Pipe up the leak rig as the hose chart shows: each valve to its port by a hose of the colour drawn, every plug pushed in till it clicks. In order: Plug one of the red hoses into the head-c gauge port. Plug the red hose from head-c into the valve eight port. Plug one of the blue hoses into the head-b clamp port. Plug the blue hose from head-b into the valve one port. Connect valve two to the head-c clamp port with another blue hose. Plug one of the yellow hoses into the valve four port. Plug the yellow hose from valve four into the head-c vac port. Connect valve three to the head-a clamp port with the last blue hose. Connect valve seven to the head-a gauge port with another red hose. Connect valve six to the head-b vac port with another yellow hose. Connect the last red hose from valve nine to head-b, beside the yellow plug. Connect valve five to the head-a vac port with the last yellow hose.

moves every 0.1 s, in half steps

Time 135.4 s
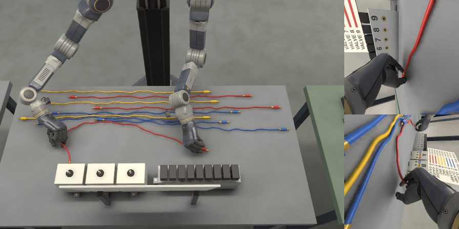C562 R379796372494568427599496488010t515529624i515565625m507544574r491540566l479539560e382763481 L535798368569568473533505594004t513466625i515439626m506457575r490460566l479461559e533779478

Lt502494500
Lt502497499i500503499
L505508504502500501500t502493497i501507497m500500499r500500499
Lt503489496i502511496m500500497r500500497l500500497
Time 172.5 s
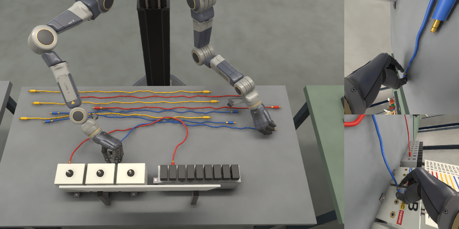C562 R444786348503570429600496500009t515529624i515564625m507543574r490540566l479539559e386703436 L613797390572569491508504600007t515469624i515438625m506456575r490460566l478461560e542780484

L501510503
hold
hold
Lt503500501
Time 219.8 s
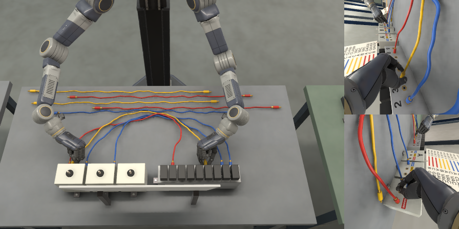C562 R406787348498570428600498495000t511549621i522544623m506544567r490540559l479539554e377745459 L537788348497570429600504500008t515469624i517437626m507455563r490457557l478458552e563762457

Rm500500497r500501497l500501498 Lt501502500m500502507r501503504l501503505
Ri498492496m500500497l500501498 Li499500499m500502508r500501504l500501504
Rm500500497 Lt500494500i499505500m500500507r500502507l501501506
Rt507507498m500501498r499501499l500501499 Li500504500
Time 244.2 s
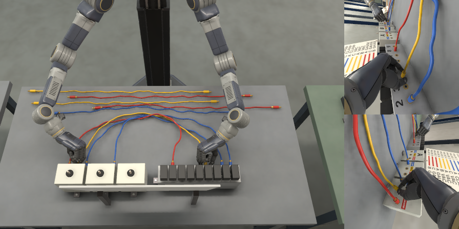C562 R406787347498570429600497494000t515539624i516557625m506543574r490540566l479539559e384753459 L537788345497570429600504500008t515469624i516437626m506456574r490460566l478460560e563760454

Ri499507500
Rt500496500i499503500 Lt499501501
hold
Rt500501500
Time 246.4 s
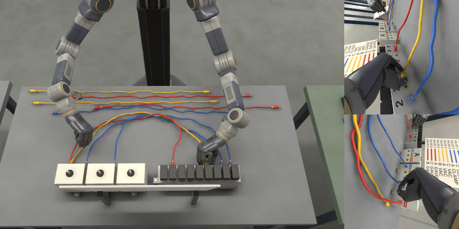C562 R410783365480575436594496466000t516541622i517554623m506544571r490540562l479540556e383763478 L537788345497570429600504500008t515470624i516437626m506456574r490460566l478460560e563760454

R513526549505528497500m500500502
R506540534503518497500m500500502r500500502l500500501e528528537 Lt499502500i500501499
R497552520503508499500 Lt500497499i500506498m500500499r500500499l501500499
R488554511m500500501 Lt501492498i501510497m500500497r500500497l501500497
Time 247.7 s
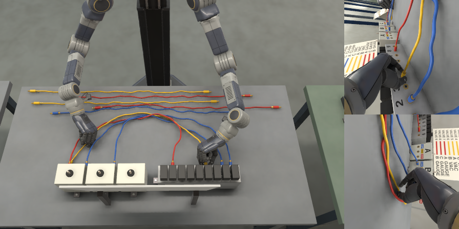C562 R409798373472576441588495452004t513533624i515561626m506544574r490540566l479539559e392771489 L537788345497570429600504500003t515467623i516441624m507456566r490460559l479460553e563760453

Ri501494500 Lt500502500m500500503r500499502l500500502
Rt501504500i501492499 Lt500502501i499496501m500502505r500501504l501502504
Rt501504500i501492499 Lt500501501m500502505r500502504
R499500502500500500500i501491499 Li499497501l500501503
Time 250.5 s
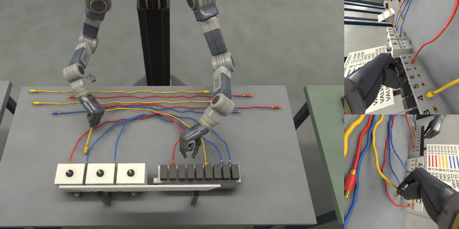C562 R417787390476576440591496459000t515540625i516553626m506545563r490543556l478542551e399776499 L520770349498570428600504500007t515469624i515437626m506456574r491460566l479461559e560761453

R480438502500514500500t501510496i502489496 L418502500
R468446494500516500500t500508497i500491497m500500501 L418502500497500501500
R455464483500518500500m500500502r500500501l500499501 L420500501e477496486
R447482476500518500500r500499502l501499502 L421502503
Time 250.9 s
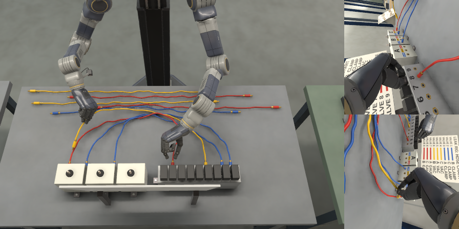C562 R410774389469577444585496448000t514539625i516553626m506545563r490543556l478542551e392772495 L500771349498569428600504501007t515469624i515437626m506456574r491460566l479461559e554761450

R446502473500518500500m500500502 L422502501
R448518474498520499500 L420502501
R454534478497520501500 L420500501
R463546484499518502500 L422500501497500501500
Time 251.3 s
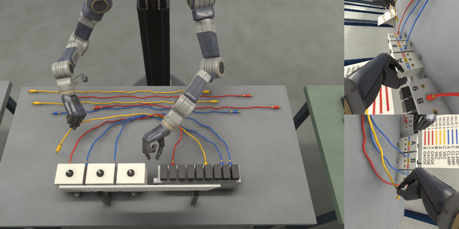C562 R399778384461577449577496436000t514539625i516553626m506545565r490542558l479541553e391772493 L482772349498569428600504500007t515469624i515437626m506456574r491460566l479461559e547759446

R474556489499518502500 L422502501
R481560494498516499500 L422500501498502499500
R486558497498514499500 L428500501
R487550500499512502500 L436500502
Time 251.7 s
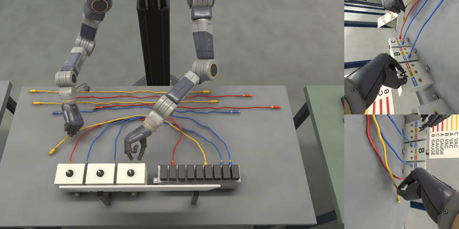C562 R393791382456577454569496427000t514539625i516553626m506545565r490542558l479541553e398775495 L465772348497569427600503500007t515469624i515437626m506456574r491460566l479461559e538756441

R491536501 L455500502
R496522501500504500500 L474500502
R499510502 L487498502497500501500
hold
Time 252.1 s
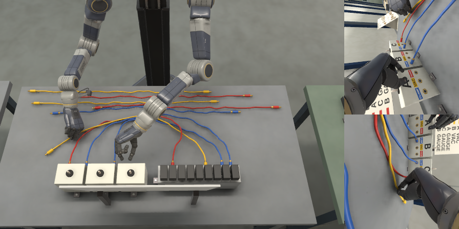C562 R392797381454577456566496425000t514539625i516553626m506545565r490542558l479541553e401777496 L458773348497568427600504500007t515469624i515437626m506456574r491460566l479461559e534754440

hold
hold
hold
Rt501508498i501492498m500499501r500500501l500500501
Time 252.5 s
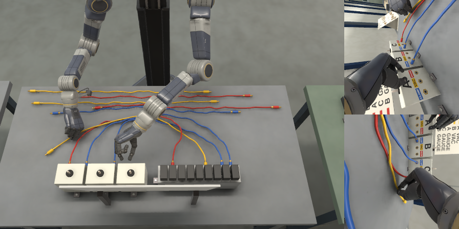C562 R392797382454577456566496425000t514539625i516553626m506545565r490542558l479541553e402777496 L458773348497568427600504500007t515469624i515437626m506456574r491460566l479461559e534755440

Rt501503499i500498499m500499504r500500502
Rt501496499i499507500m500500506r500500504l500499504e488496498
R500496500t501493500i499511500m500500506r500499503l500499502
Rt501493499i499513499m500500505l501498503
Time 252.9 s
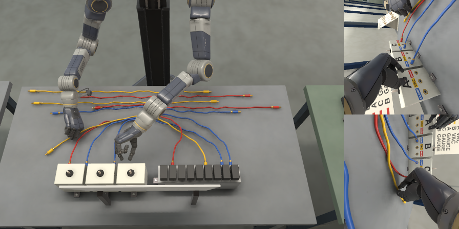C562 R391796381454577456566496425000t515535624i516556627m506544571r490542562l478540556e400776496 L458773348497568427600504500007t515469624i515437626m506456574r491460566l479461559e534755440

Rt500495500i499508498r500500502l501499503
R503500503r500500502l500500503
Ri500500501r500500502l500500502
R503494503r500500502l500500501
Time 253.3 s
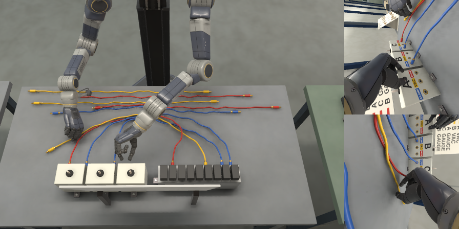C562 R392796381454577456566496425008t515530624i515564625m506544574r490541564l479539559e400776496 L458773348497568427600504500007t515469624i515437626m506456574r491460566l479461559e534755440

R501486503499500502500
R497476497497502503500r500499501
R485464487496504507500r500499501
R470462475493506508500
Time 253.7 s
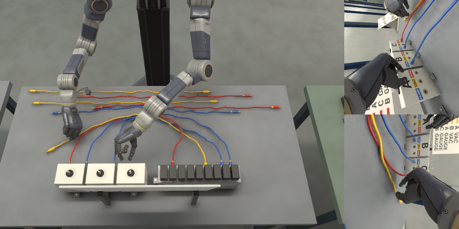C562 R391793381452576455565496424008t515530624i516563626m506544574r490541565l479539559e398775495 L458773348497568427600504500007t515469624i515437626m506456574r491460566l479461559e534755440

R458476467493506508500
R455490464493506508500
R459494465493506508500
R465494472494504506500
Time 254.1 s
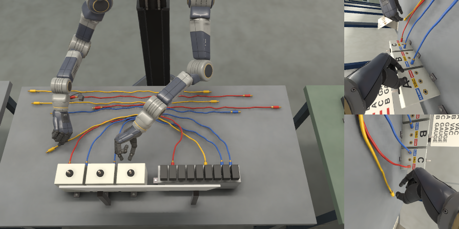C562 R382789373446570454562497421008t515530624i516563626m506544574r490540566l479539559e392772489 L457773348497568427600504500007t515469624i515437626m506456574r491460566l479461559e534755440

R478496482
R488498492497502501500
hold
hold
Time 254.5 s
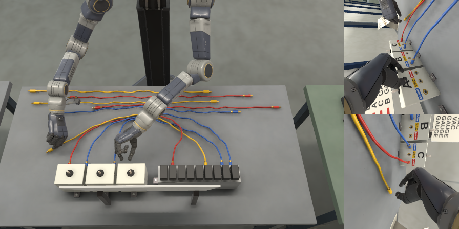C562 R377788369443568454560496420008t515530624i516563626m506544574r490540566l479539559e390771487 L458773348497568427600504500007t515469624i515437626m506456574r491460566l479461559e534755440

hold
hold
R498506499
R494514498500502500500
R491526495500504500500
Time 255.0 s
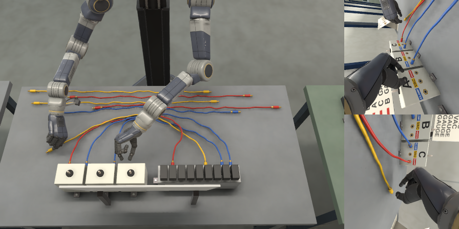C562 R376790369443568454560496420008t515530624i516563626m506544574r490540566l479539559e390771487 L458773348497568427600504500007t515469624i515437626m506456574r491460566l479461559e534755440

R491532495499506502500
R494534498
R498530499
R502520501
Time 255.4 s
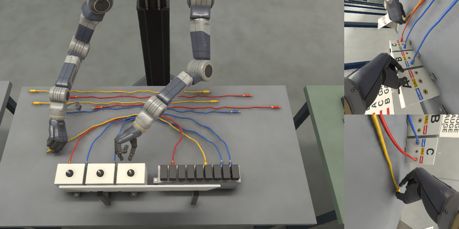C562 R374797367441568456558496418008t515530624i516563626m506544574r490540566l479539559e392772487 L458773348497568427600504500007t515469624i515437626m506456574r491460566l479461559e534755440

R501512503
hold
R501508503i500500499
hold
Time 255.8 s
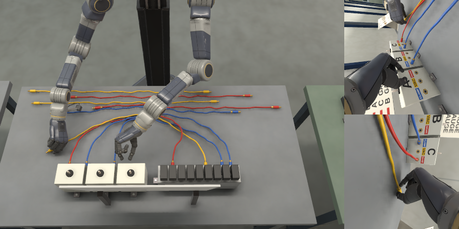C562 R374798368441567455558496418008t513531624i515563626m506544574r490540566l479539559e393772487 L458772348497568427600504500007t515469624i515437626m506456574r491460566l479461559e534755440

Rt503500500
hold
Rt503503499i501497499
Rt503508498i501493498m500500498r500500498l500501498
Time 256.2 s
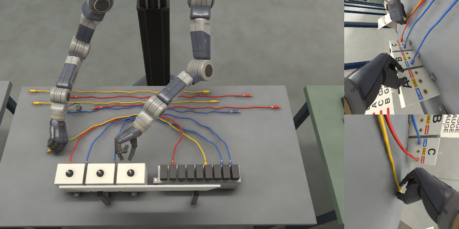C562 R374798367441567455558496418008t513530624i515563625m506544574r490540566l479539559e393772487 L458773348497568427600504500007t515469624i515437626m506456574r491460566l479461559e534755440

Rt503511497i502490497m500500497r500500497l501500497
Rt503509498m500500497l501501497
Rt502504500i501494499m500500497r500500497l501501497
R501506504503500499500m500500497r500500497
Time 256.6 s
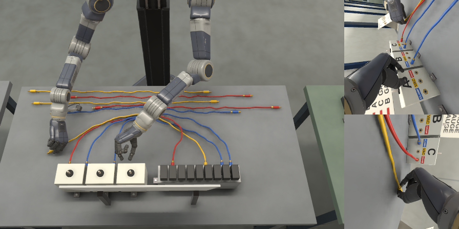C562 R374798367441567455558496418001t514536623i516560624m506544571r490540563l479540556e393772487 L458772348497568427600504500007t515469624i515437626m506456574r491460566l479461559e534755440

Rm500500497l500500498
Rt502505499i501493498m500500497r500500497l500500498
hold
Ri501492498m500500497r500501497l500501498
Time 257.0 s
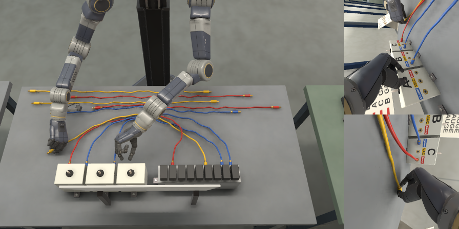C562 R374798367441567455558496418001t514536623i516560625m506544568r490540560l479540554e393772487 L458772348497568427600504500007t515469624i515437626m506456574r491460566l479461559e534755440

R501506503
R504502501502498501500m500500497l500501498
R505496497499494502500t501506499m500500497r499501499
R513482487496488505500
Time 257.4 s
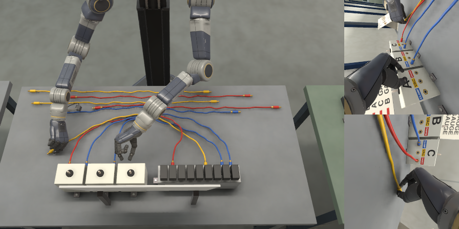C562 R375798366442566453560496420001t514535624i516559625m507544563r490541557l478541551e392772487 L457773348497568427600504500007t515469624i515437626m506456574r491460566l479461559e534755440

R522468478493482508500t501506498i501495498m500501499
R534458469492476510500t501503499i500497500m500500501r500501500l500500501
R539458466490470511500i500498500m500500503r500500501l500500502
R537462470489466509500m500499503r500500502l500499502e447456482
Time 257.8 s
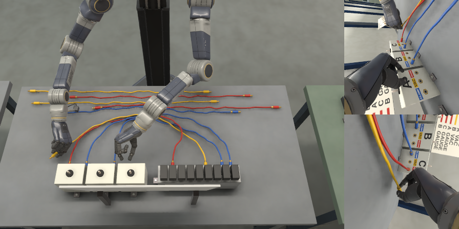C562 R381790360446560440573497431001t514535624i516560625m507544564r490542557l478541552e386767484 L458772348497568427600504500007t515469624i515437626m506456574r491460566l479461559e534755440

R530470478491466508500t500504499i501495498m500500503l501499502e442448485
R526474485492466506500t500505499i501494498
R524478491492466504500t500506498i501494498m499500500l501500500
R523480495495464503500t501508498i501494498m500500499r500501499l500501499
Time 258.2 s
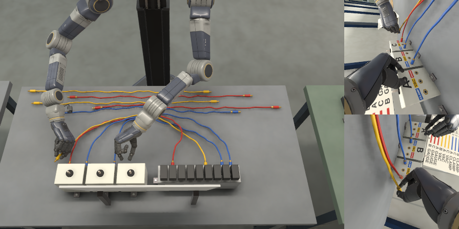C562 R388784355463553424589497455001t514535624i516559625m506544566r490542559l479540553e375757481 L457773348497568427600504500007t515469624i515437626m506456574r491460566l479461559e534755440

R527482496495464503500t501509498i501493498m500500498r500501498
R534486499496464501500i501492498m500501497l500501498
R539492503498464499500t501507498i501493498r500501498
R544496506500462500500t500503499i500496499m500500499r500500499
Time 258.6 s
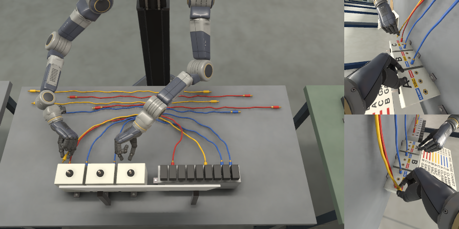C562 R395782354482551416597497477001t514536624i516559625m506545564r490543557l478542552e375756478 L458773348497568427600504500007t515469624i515437626m506456574r491460566l479461559e534755440

R547500509500464500500i500497499m500499502r500499501l500499501e504492474
R546506507504472499500m500499503r500499503l501499502
R540516501511478499500m500499503l501499503
R526518492515486499500m500500502
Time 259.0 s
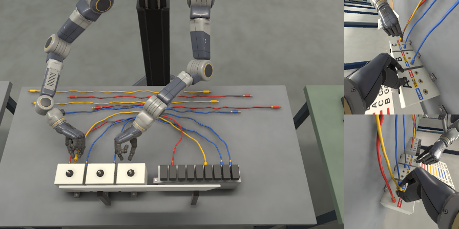C562 R405785355503556417600496501001t514535624i516559625m507544566r490542559l479540554e376754472 L458773348497568427600504500007t515469624i515437626m506456574r491460566l479461559e534754440

R515518488517494499500
R508512488513498500500
R504508493
R501502498502500501500
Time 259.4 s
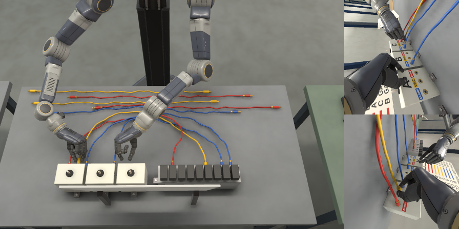C562 R407788352504562421600496502001t514536624i516559625m507544567r490542560l479540554e377751466 L457773348497568427600504500007t515469624i515437626m506456574r491460566l479461559e534755440

hold
hold
hold
R503498499502502501500
R502498494
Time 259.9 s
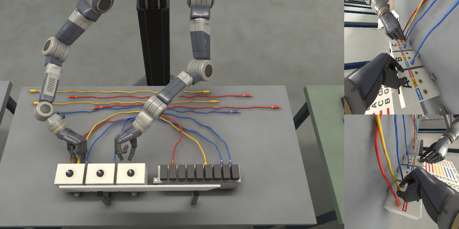C562 R407788352503563422600496501001t514536624i516559625m507544567r490542560l479540554e377750465 L457773348497568427600504500007t515469624i515437626m506456574r491460566l479461559e534755440

R503498492502500501500
R502496494502500501500
R502496494504502501500
R502496494504502499500
